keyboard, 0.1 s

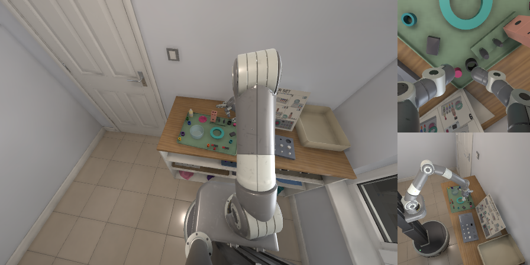R 227 708 610, -6 100 8, -54 -10 83, 21, tips 0 -24 176, 30 123 158, 0 21 178, -30 123 158. Base. Camera 1724, 0 83 56, 100 0 0

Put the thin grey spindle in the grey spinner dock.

> a5 f6 w6 e2
